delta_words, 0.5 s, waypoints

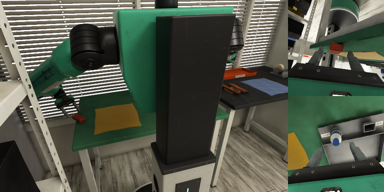R 133 387 1058, 1 100 -1, 97 0 24, 77. L -474 545 879, 62 62 -48, 61 0 79, 68. Base. Camera 580, -1 45 89, 100 3 0

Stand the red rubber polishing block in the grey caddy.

R right 0 tipaway 0 L right 20 down 18 near 14 tipaway 0 B500500500
